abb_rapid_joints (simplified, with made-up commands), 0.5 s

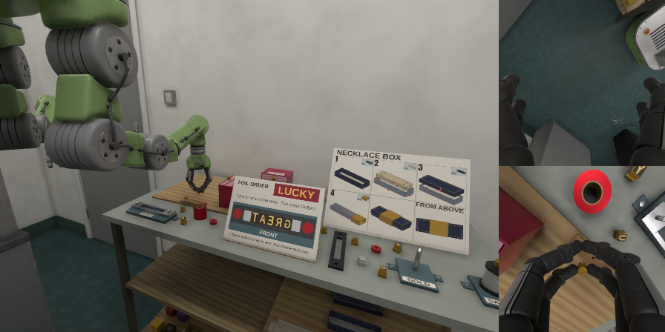R joints -11 -16 77 41 136 126 11, 498 -110 89, 1 1 -100, -72 69 0, 0, tips 18 -6 146, 18 7 146, -18 13 147, -18 -13 147. L joints 53 -4 76 36 55 -141 51, 357 567 155, 0 -1 -100, -64 -77 0, 126, tips 18 84 140, 18 -84 141, -18 -84 141, -18 84 141. Torso joints 739. Base. Camera -246 -673 456, 87 40 -28, 42 -91 1
T_ROB_R: MoveAbsJ [-11.5,-16.5,77.4,40.9,135.7,126.4,10.5], v10, fine, tool0;
T_ROB_R: g_MoveTo 0.0;
T_ROB_R: Set_thumb [18.4,-6.0,146.1];
T_ROB_R: Set_index [18.4,7.0,145.9];
T_ROB_R: Set_middle [-18.4,13.4,147.0];
T_ROB_R: Set_ring [-18.4,-13.4,146.6];
T_ROB_L: MoveAbsJ [53.3,-3.7,76.4,36.5,54.9,-140.8,51.4], v10, fine, tool0;
T_ROB_L: g_MoveTo 126.1;
T_ROB_L: Set_thumb [18.5,84.0,140.3];
T_ROB_L: Set_index [18.4,-84.0,140.8];
T_ROB_L: Set_middle [-18.4,-84.4,140.8];
T_ROB_L: Set_ring [-18.4,84.4,140.6];
Set_torso [738.6];
Set_base [0.0,0.0,0.0];

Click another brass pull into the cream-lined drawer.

T_ROB_R: MoveAbsJ [1.4,-4.4,81.9,29.2,129.8,135.2,-8.2], v300, fine, tool0;
T_ROB_R: Set_thumb [18.4,-3.8,145.3];
T_ROB_R: Set_index [18.4,3.6,144.4];
T_ROB_R: Set_middle [-18.4,6.3,144.8];
T_ROB_R: Set_ring [-18.4,-7.5,144.5];
T_ROB_L: MoveAbsJ [53.3,-3.5,76.3,36.4,54.8,-140.7,51.4], v10, fine, tool0;
T_ROB_L: Set_thumb [18.5,84.4,139.9];
T_ROB_L: Set_index [18.4,-83.9,140.9];
T_ROB_L: Set_middle [-18.4,-85.1,140.3];
T_ROB_L: Set_ring [-18.4,84.7,140.0];
Set_base [0.0,-0.2,0.0];
